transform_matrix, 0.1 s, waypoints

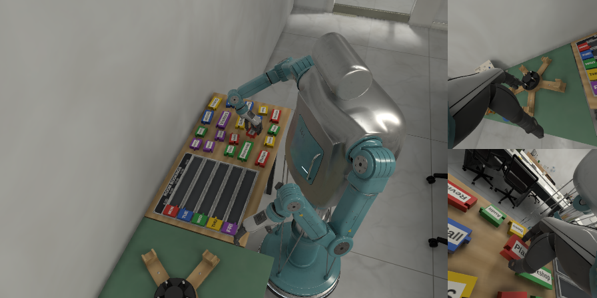R 144 -457 61, 0 0 -100, -68 73 0, 29, tips 16 16 124, 15 75 125, 6 44 68. L 402 237 321, 0 0 -100, -100 0 0, 96, tips 15 12 123, 21 -106 124, 4 -106 125. Base. Camera 655 804 1450, -18 -64 -75, -96 29 -2
right matrix: -0.729 -0.684 -0.002 0.144 -0.684 0.729 -0.005 -0.457 0.005 -0.003 -1.000 0.061; gripper: 0.029; thumb: 0.016 0.016 0.124; index: 0.015 0.075 0.125; middle: 0.006 0.044 0.068
left matrix: 0.000 -1.000 0.000 0.402 -1.000 0.000 0.000 0.237 0.000 0.000 -1.000 0.321; gripper: 0.096; thumb: 0.015 0.012 0.123; index: 0.021 -0.106 0.124; middle: 0.004 -0.106 0.125
base: 0.000 0.000 0.000

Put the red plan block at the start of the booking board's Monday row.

right matrix: -0.950 -0.313 -0.004 0.213 -0.313 0.950 -0.005 -0.417 0.005 -0.003 -1.000 0.077; gripper: 0.015; thumb: 0.016 0.032 0.121; index: 0.017 0.059 0.122; middle: 0.006 0.044 0.065
base: 0.000 0.000 0.001
